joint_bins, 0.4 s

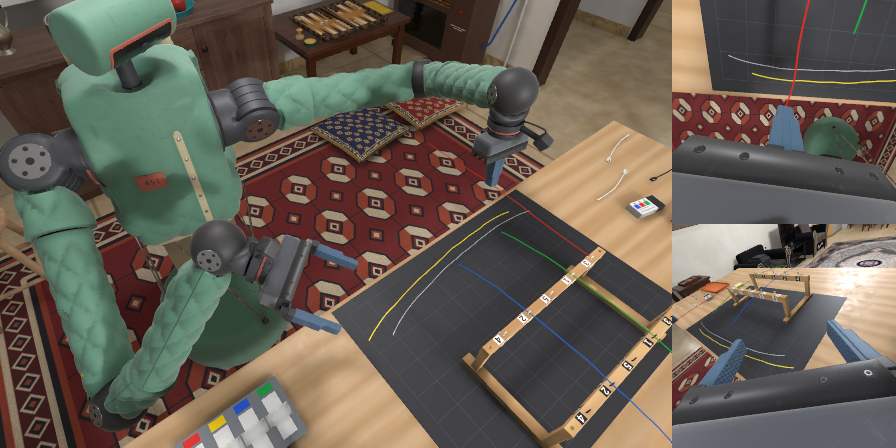R joints 53 5 -41 124 -150 80 24, 678 199 1035, 62 72 -31, 75 -66 0, 110. L joints -18 83 45 115 -89 109 21, 546 653 976, 14 0 -99, 1 -100 0, 0. Torso joints 456. Camera 960 50 1586, -58 29 -76, 46 89 -1

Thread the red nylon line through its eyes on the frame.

128 128 128 128 128 128 128 255 127 136 122 120 130 119 125 0 128
